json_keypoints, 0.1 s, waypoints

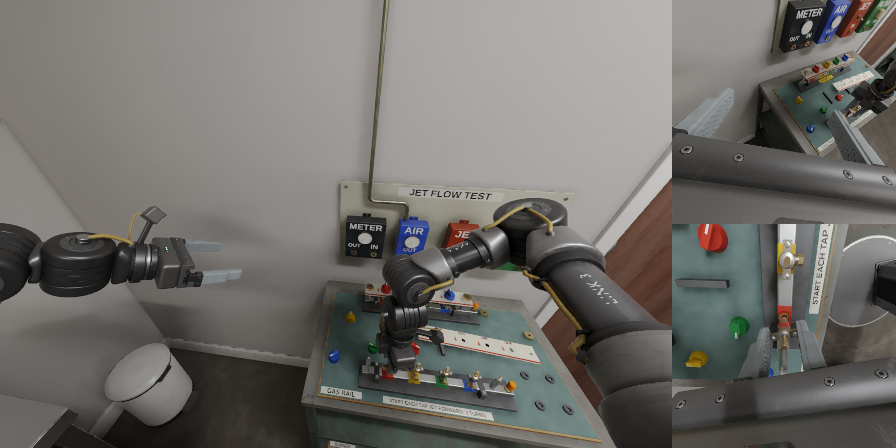R 406 -191 106, 0 0 -100, -100 1 0, 29. L 535 181 387, 48 -73 -49, -83 -56 1, 110. Base. Camera 139 -12 720, 83 -11 -55, -14 -99 0
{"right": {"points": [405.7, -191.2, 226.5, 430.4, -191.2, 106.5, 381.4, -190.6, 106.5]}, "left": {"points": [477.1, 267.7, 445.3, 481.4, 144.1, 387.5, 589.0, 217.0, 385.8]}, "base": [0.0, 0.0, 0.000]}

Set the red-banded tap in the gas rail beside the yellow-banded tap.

{"right": {"points": [405.8, -191.0, 225.1, 425.5, -191.0, 105.2, 386.4, -190.5, 105.1]}, "left": {"points": [477.0, 267.8, 445.3, 481.3, 144.2, 387.6, 588.9, 217.1, 385.9]}, "base": [-0.3, 0.0, -0.001]}
